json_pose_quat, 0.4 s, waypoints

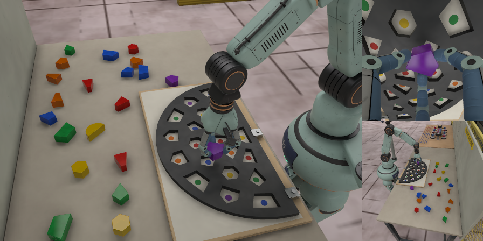R 378 194 91, -1 1 -100, 96 -27 -1, 39, tips 0 -28 146, 24 13 146, -24 13 146. Base. Camera 467 780 742, 1 -73 -69, -100 -4 2
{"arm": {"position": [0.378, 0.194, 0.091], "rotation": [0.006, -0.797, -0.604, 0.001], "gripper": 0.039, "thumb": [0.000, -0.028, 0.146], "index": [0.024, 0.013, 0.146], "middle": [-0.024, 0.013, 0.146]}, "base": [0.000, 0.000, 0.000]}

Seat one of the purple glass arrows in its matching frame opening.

{"arm": {"position": [0.342, 0.285, 0.087], "rotation": [0.015, -0.834, -0.551, -0.001], "gripper": 0.024, "thumb": [0.000, -0.020, 0.143], "index": [0.013, 0.008, 0.142], "middle": [-0.013, 0.007, 0.142]}}
